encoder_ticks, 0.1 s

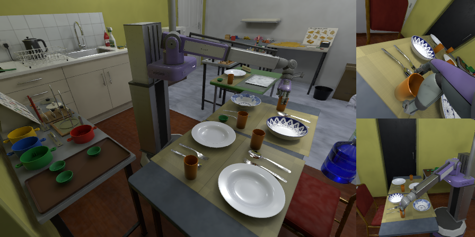R joints -25 78 306 -34 -94 116, 768 211 70, 0 0 -100, 3 -100 0, 74, tips 15 3 122, 24 92 122, 7 92 123, -8 31 78, -18 32 71. Torso joints 693. Base. Camera 647 -1054 609, -41 74 -53, 89 46 -3
1768,2937,306,1664,980,3363,74,15,3,122,24,92,122,7,92,123,-8,31,78,-18,32,71,693,0,0,2048

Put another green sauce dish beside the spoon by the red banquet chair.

1768,2939,306,1664,978,3362,74,15,3,122,24,92,122,6,92,123,-8,31,78,-18,32,71,693,0,0,2048
